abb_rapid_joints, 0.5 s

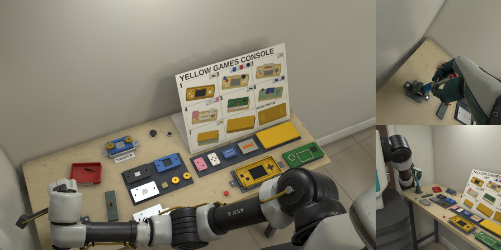R joints 39 12 70 -25 -93 64, 562 -428 938, 0 0 -100, 26 -97 0, 9, tips 15 35 124, 24 59 125, 7 57 126, -10 42 56, -22 42 51. Torso joints 381. Base. Camera 361 111 1993, -16 -57 -80, -97 22 4
MoveAbsJ [39.0,12.1,69.7,-24.8,-93.2,64.1], vmax, fine, tool0;
g_MoveTo 8.8;
Set_thumb [14.9,34.5,124.0];
Set_index [24.1,59.2,125.0];
Set_middle [6.8,57.4,125.7];
Set_ring [-9.8,42.3,55.8];
Set_little [-21.9,41.8,50.9];
Set_torso [380.6];
Set_base [0.0,0.0,0.0];

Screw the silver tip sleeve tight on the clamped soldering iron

MoveAbsJ [36.7,13.3,73.6,-21.3,-90.7,57.2], vmax, fine, tool0;
g_MoveTo 11.5;
Set_thumb [14.9,32.3,124.1];
Set_index [23.9,61.7,125.2];
Set_middle [7.2,59.7,125.7];
Set_ring [-9.9,42.3,55.7];
Set_little [-21.6,41.8,50.8];
Set_base [0.1,0.0,0.0];
